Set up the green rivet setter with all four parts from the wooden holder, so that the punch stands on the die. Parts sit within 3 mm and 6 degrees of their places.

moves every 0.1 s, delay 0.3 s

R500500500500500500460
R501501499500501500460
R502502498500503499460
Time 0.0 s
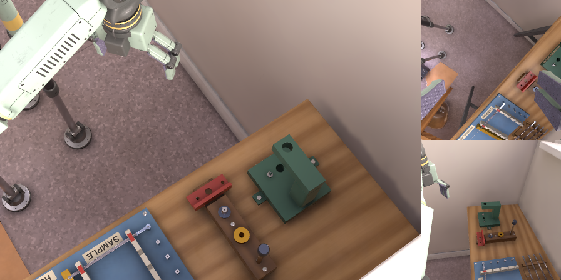C568 R466732388506600503596495471120e398704332

R503504496501506497460
R505507493501509495460
R508509490501513493460
R510510489502516492460
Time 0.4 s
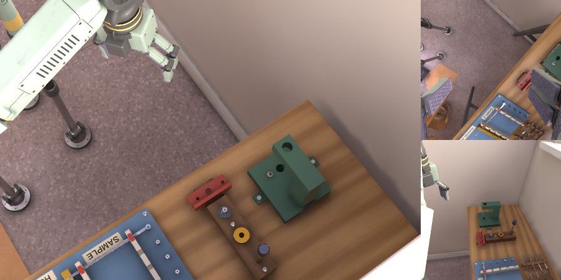C568 R467733387508600503594494466098e397704332

R510511488502517492460
R510512488502517492460
R510513488501517492461e490511494
R511513487501518491500e495519491
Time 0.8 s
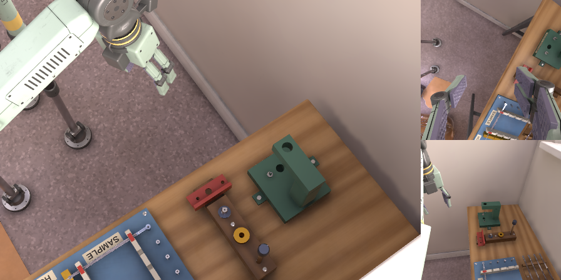C568 R471738383519598503583485446062e391706330

R511513487502518491500e494517492
R510512488502517491500
R510512488501516492500
R510513487501517492500
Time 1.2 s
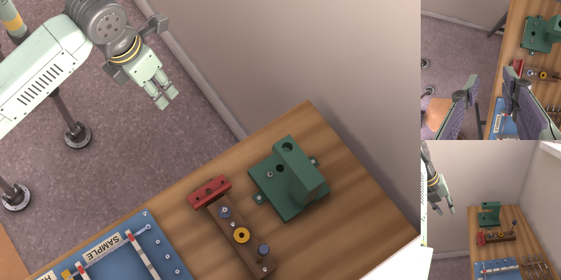C568 R476744377533595498561477424023e387712327

R510513488502517492500
R510513488502517491500
R510514487502517491500
R510514487501517492500
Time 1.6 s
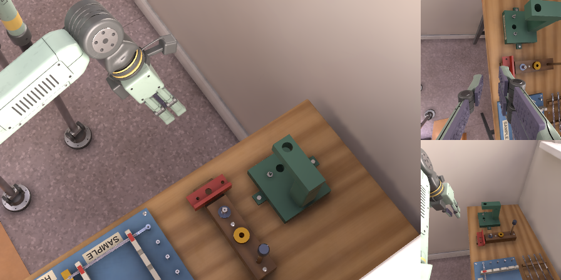C568 R480749372541591491540473412023e383713326

R510514487501517492500
R509514488502517491500
R509514487502517491500
R510514487501517492500
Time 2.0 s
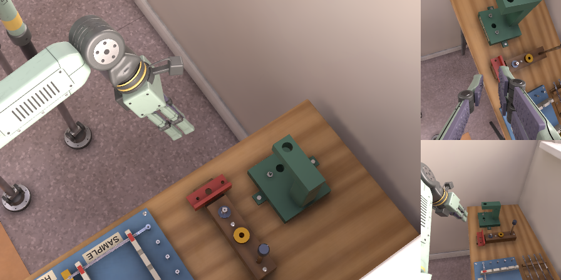C568 R485755366549585482513472405023e381713326

R510515488501518492500
R510515488502518491500
R509515487502517491500
R509515487501517492500
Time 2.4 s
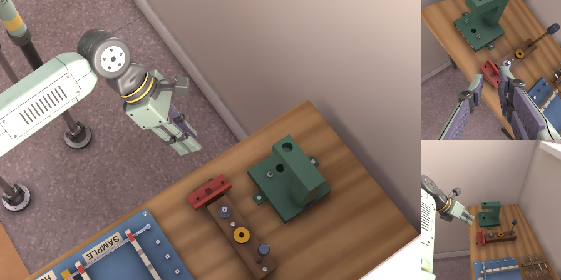C568 R489762361553579470484475405023e384714326

R509515488501517492500
R510516488502517492500
R509516487502518492500
R509516486501518492500
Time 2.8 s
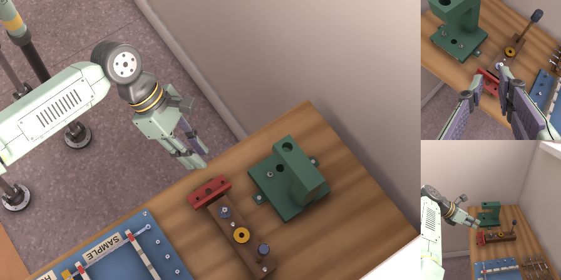C568 R493768355553574458458481412023e389716326

R509516488501517491500
R509516488502517491500
R508515489502516492500
R507514490501513494500e517508503
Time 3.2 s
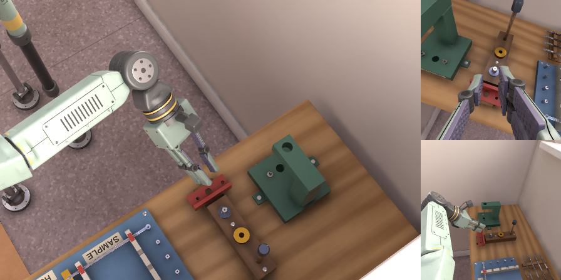C568 R497775350550568446434490426023e398721325

R506510492500510496500e513501503
R504506495500507497500e509501502
R502503498500504498500e504501500
hold
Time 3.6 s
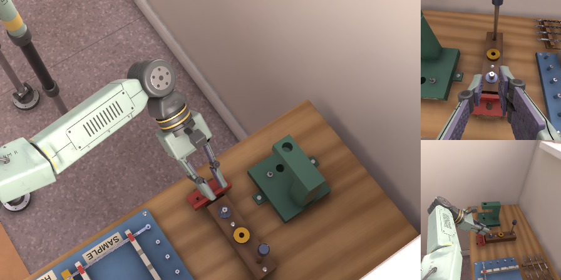C568 R501781345544565438420498441023e405725326

hold
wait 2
R501503498
R503506496
R505511492501500500500
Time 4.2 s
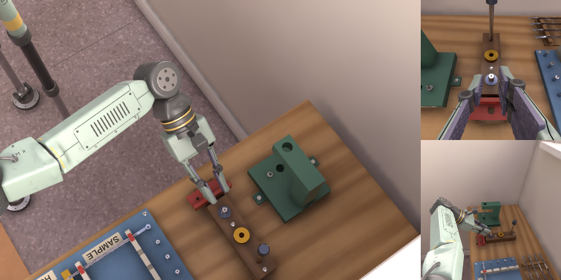C568 R501782345543564437418500443023e406725327

R507514489
R507514489
R507512491
R505508493
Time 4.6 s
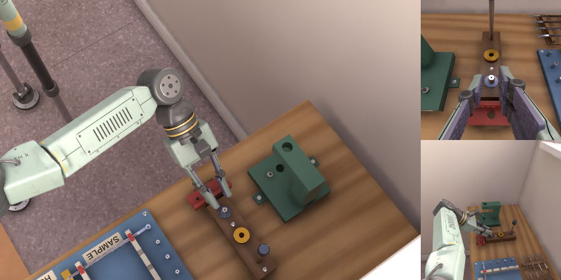C568 R503786341543565437417500444023e407728326

R503505495
R501502498
hold
hold
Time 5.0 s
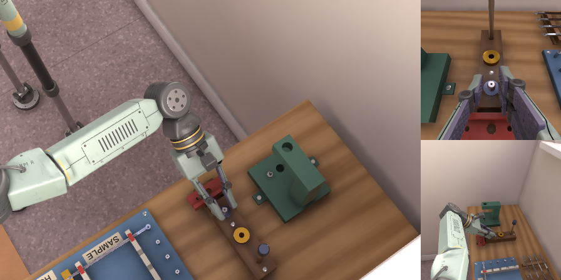C568 R505790338543565437418500443023e407730326

R500500500500500500486
hold
hold
hold
hold
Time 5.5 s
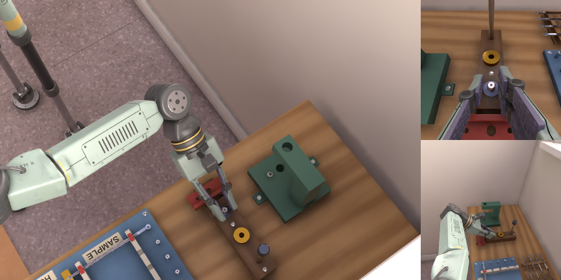C568 R505790338543565437418500443015e407731326

hold
R500497500
R500493500
R501488501
R502484503
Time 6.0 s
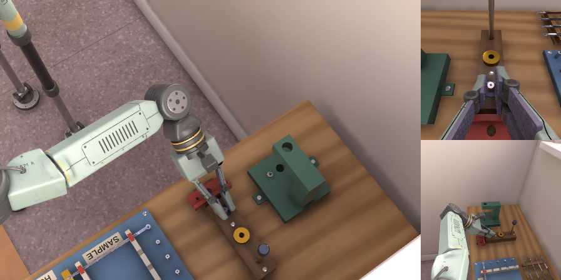C568 R505790338543565437418500443012e407730326

R507486509
R512493517
R519499527
R524502534
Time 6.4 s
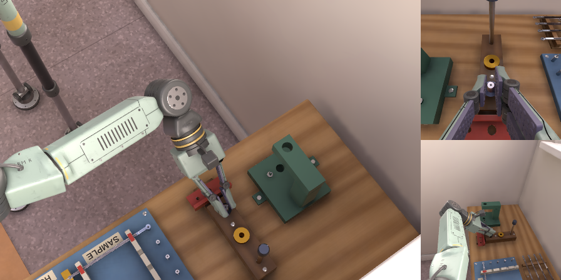C568 R507784340543565437418500443012e408728326

R528503539e543503520
R530503540e543504523
R531504535e539504524
R531507527
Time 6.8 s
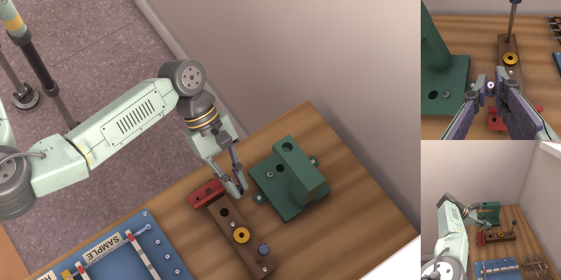C568 R517784354543565437417500444012e424729333

R529507516
R524506505
R518505497
R511504492
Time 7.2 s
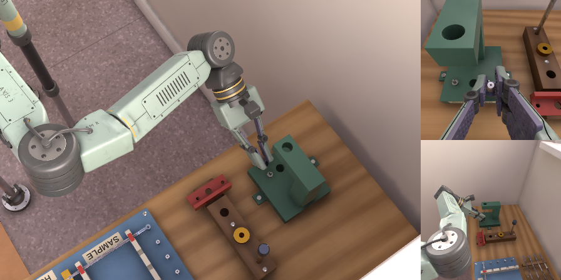C568 R528787365543565437417500444012e439732343

R505502492
hold
hold
hold
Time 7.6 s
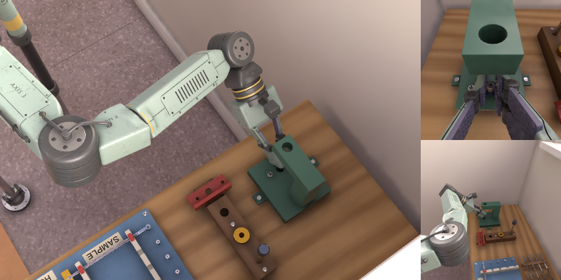C568 R535789364543565437417500444012e441733345

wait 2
R500500500
R500501500
R500502500
R500503500
R500504500
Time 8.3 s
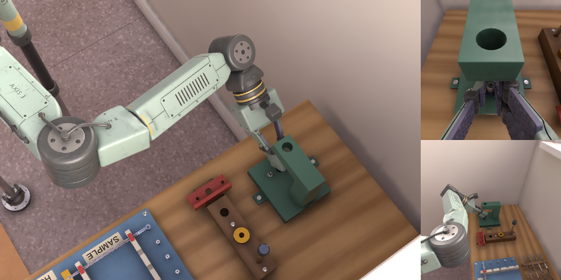C568 R535789363543565437418500443012e440733344

R500504500
R500504500
R500504500
R500504500
